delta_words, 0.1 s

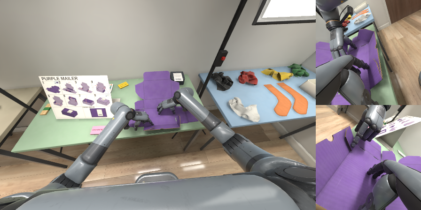R 63 643 437, 1 100 3, -100 1 8, 94, tips 16 -9 123, 29 101 125, 6 103 124, -17 102 121. L -92 627 320, 1 99 -11, -90 -4 -43, 66, tips 17 9 123, 29 -104 124, 6 -44 75, -13 -40 67. Base. Head -4 52. Camera 662, 0 79 62, 100 0 0

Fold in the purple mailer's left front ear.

R down 19 near 1 tipnear 2 tipright 4 open 2t500500500i500501500m500512500r500500500 L down 3 away 3 tipaway 0 close 2t500499500i500500500m500500500r500500500
